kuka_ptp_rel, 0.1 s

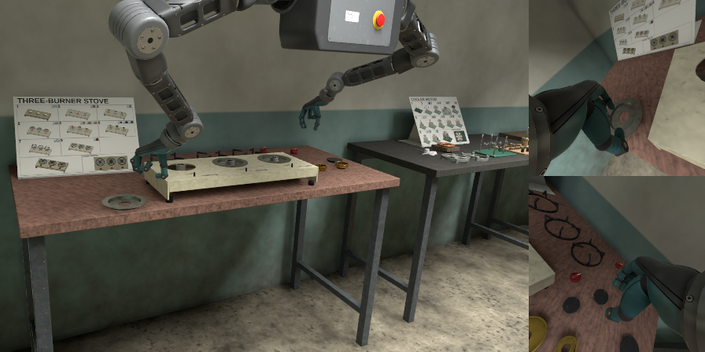R joints 5 70 -35 102 45 -33 26, 479 -402 175, 0 0 -100, 99 17 0, 45, tips 15 17 124, 24 76 126, 6 77 126, -10 40 66. L joints 2 71 -64 114 -14 -67 124, 324 407 92, 11 7 -99, -76 -64 -13, 26, tips 16 -19 107, 16 -76 108, 7 -44 74, -10 -41 66. Torso joints 587. Base. Camera -907 965 490, 74 -61 -27, -62 -78 6

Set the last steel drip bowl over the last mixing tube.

R: PTP_REL {A1 -0.01, A2 -0.05, A3 0.00, A4 0.01, A5 -0.06, A6 -0.01, A7 0.04}
R: GRIP(44.6)
L: PTP_REL {A1 -0.07, A2 -2.03, A3 0.37, A4 -3.06, A5 0.76, A6 -0.24, A7 0.97}
L: GRIP(26.3)
